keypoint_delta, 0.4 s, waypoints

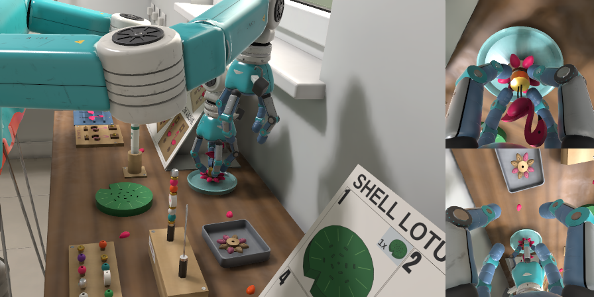R 64 297 783, 0 100 0, -79 0 62, 59, tips 0 -36 123, 37 0 123, 0 37 123, -37 0 123. L 20 460 969, 0 100 0, 98 0 18, 29, tips 0 21 123, 21 0 123, 0 -21 123, -21 0 123. Base. Camera 507, 3 39 92, 100 -9 0

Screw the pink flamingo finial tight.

R500500500496500503503500497t500500500i500500500m500500500r500500500 L501503500479500510519500488t500492500i492500500m500508500r507500500
